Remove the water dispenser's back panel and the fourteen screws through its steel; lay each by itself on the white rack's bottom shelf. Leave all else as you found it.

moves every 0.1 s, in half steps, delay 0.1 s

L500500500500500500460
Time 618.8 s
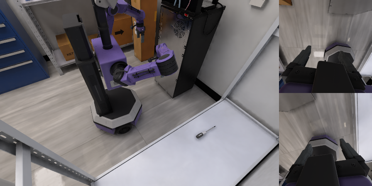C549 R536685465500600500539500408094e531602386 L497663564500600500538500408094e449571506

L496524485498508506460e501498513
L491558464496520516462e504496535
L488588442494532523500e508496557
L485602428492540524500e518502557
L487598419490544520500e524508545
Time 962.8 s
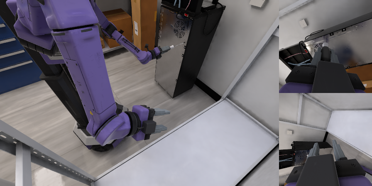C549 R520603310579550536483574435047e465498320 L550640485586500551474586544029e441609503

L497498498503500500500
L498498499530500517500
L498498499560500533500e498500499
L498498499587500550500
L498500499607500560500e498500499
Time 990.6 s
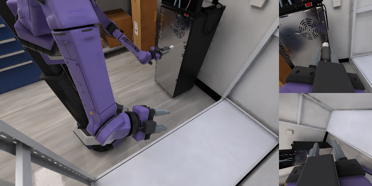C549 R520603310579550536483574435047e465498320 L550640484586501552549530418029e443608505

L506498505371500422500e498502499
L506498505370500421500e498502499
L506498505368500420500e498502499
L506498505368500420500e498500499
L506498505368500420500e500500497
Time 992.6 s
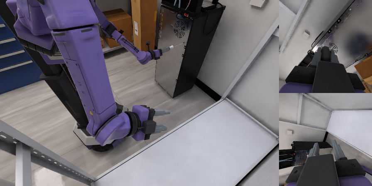C549 R520603310579550536483574435047e465498320 L549640484586500551459559569029e441609504

L502498501414500448500
L498498499460500476500
L497498498503500500500
L498498499530500517500
L498498499561500534500
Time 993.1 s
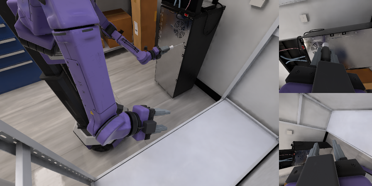C549 R520603310579550536483574435047e465498320 L549640484586500552483594528029e440610504

L500498500587500550500e500500500
L500500500607500560500
L500500500615502566500e497502500
L500500500620502569500
L500498500620500569500
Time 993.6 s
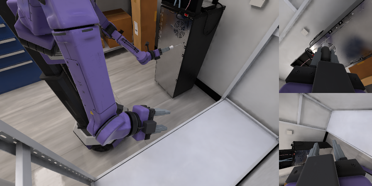C549 R520603310579550536483574435047e465498320 L549640484586499551457554572029e440609504

L500498500622500570500e499498502
L500498500620500569500
L500500500622500570500
L500500500620500569500e499500502
L500500500620500569500
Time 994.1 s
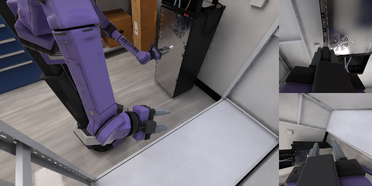C549 R520603310579550536483574435047e465498320 L549640484586500551453462580029e440609504

L500500500620500569500e497502500
L500498500622500570500
L502498501622500570500e499498502
L502498501622500570500
L500498500620500569500e500498500
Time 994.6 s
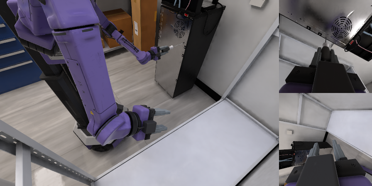C549 R520603310579550536483574435047e465498320 L549640484586500551484405527029e440609505

L500498500620500569500
L500500500620500569500e500500500
L500500500622500570500
L500498500622500570500e500500500
L500498500622500570500
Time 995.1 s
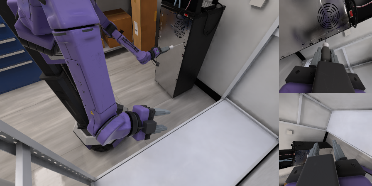C549 R520603310579550536483574435047e465498320 L549640484586501551534426443029e441609505

L500498503620500569500e500500500
L500498500620500569500
L502498501617500567500
L503498502596500555500e504498501
L506498505571500539500
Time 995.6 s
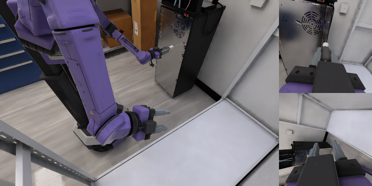C549 R520603310579550536483574435047e465498320 L549640484586501551551512415029e441608505

L505498504541500522500
hold
hold
hold
hold
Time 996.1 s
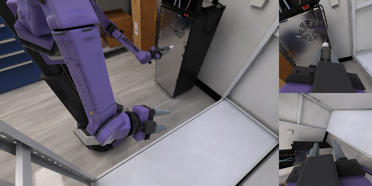C549 R520603310579550536483574435047e465498320 L549640484586501552546546424029e442608505

hold
L505500504461500475500
L506500505422500451500e498500499
L506500505389500432500e497502498
L506498505374500424500e497502498
L506498505370500421500e497500500
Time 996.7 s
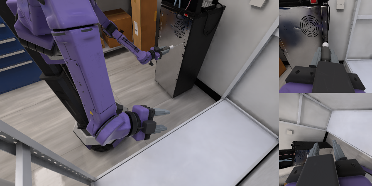C549 R520603310579550536483574435047e465498320 L549640484586501552551512415029e442608505

L506498505374500424500e499500502
L506498505409500445500
L506498505447500467500
hold
hold
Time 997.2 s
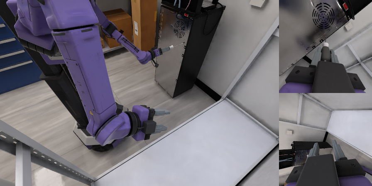C549 R520603310579550536483574435047e465498320 L549640484586501551539435435029e441609505

hold
hold
L499498502
L490498497
L471500486
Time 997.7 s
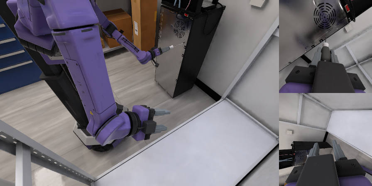C549 R520603310579550536483574435047e465498320 L549640484586501551538432438029e441609505

L454500474506500502500
L460500476538500522500e476508500
L478498486574500544500e485506497
L494500498606500562500e494504495
L500500500614500565500
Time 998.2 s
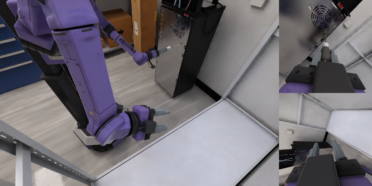C549 R520603310579550536483574435047e465498320 L543640481586500551545454424029e438610505

L502500501587500550500
hold
hold
hold
hold
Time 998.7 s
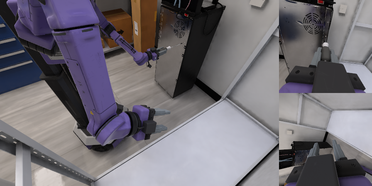C549 R520603310579550536483574435047e465498320 L544640481586500551551504414029e438610505

L500500500502500501500
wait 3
L500498500
R500490500e500490500 L500490500e497492498
R500476500e500476500 L500474500e497476498
R500456500e499456502 L498456499e497460500
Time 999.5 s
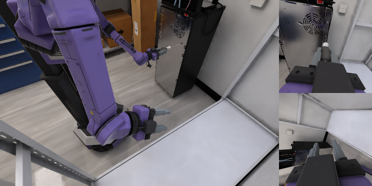C549 R520603310579550536483574435047e465498320 L544639481586501551551506414029e438610505

R498440499e498442506 L498438499e498448503
R498432499e497436508 L498432499e499442504
R499434502e498438506 L499434502e500442503
R500442500e500442500 L499442502e500442500
R500444500e500444500 L500442500e500442500
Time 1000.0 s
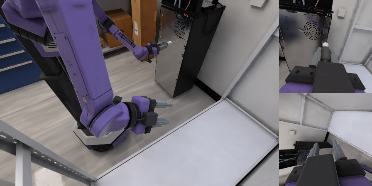C549 R520591310579550536483574435047e465487321 L544628481586501551551505414029e437600505

R500448500e501446496 L500448500e500444497
R500460500e504456491 L500460500e502450494
L500476500
L500490500
hold
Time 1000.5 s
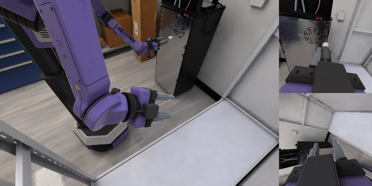C549 R520583310579550536483574435047e465478320 L543619481586501551551506414029e438590505

hold
hold
hold
hold
L502498501
L506492502e511492508
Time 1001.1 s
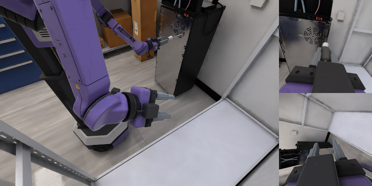C549 R520583310579550536483574435047e465477320 L544619481586501551551506414029e438589505

L511484505e522484518
L511482508e523480519
Le517486514
hold
hold
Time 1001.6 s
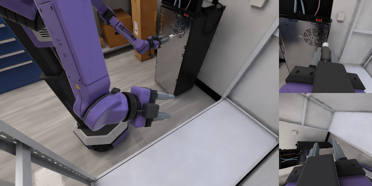C549 R520583310579550536483574435047e465477320 L545617482586501551551505414029e441587507

hold
hold
L513500507
L524500515
L528500515
L524498515
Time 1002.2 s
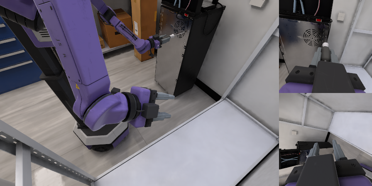C549 R520583310579550536483574435047e465477320 L547617483586500551551506414029e442586507

L517498510
L511498505
L506500505
L505500504
hold
